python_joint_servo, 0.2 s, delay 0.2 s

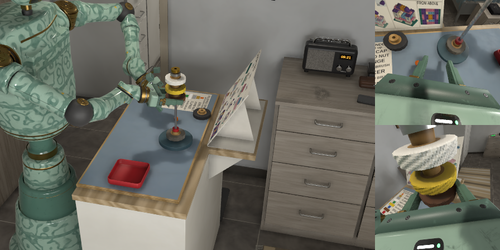R joints 73 7 -100 89 5 -60 -72, 549 138 220, 81 54 -25, 56 -83 3, 77. L joints 73 63 -112 120 12 -47 -82, 463 237 106, 72 -26 -65, -34 -94 -1, 46. Torso joints 434. Base. Camera 1062 -1537 1245, -22 80 -55, 96 28 1
right.servo_j([1.276, 0.119, -1.741, 1.551, 0.084, -1.039, -1.256])
right.gripper.move(0.077)
left.servo_j([1.282, 1.103, -1.949, 2.103, 0.217, -0.823, -1.423])
left.gripper.move(0.046)
torso.move(0.434)
base.move(0.000, 0.000, 0.000)

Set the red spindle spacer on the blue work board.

right.servo_j([1.350, 0.176, -1.706, 1.656, 0.197, -1.076, -1.304])
right.gripper.move(0.067)
left.servo_j([1.289, 1.001, -1.928, 2.080, 0.304, -0.911, -1.399])
